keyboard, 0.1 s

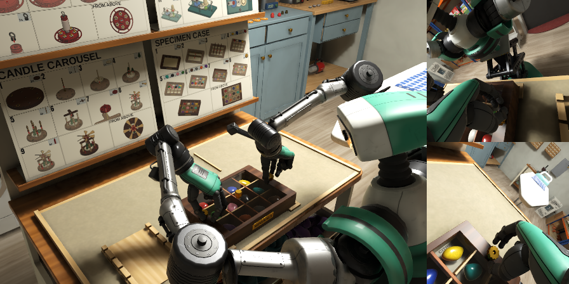R 175 641 910, 0 100 1, 56 -1 83, 33, tips 16 22 125, 24 71 125, 6 70 125, -10 41 66, -22 39 59. L -13 638 736, 2 100 -1, -98 3 21, 10, tips 25 -42 120, 24 -67 125, 7 -67 125, -10 -40 64, -22 -40 58. Base. Camera 709, 0 50 87, 100 -1 0

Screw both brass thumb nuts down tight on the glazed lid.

R> x1 L> z30 thumb -2 4 0
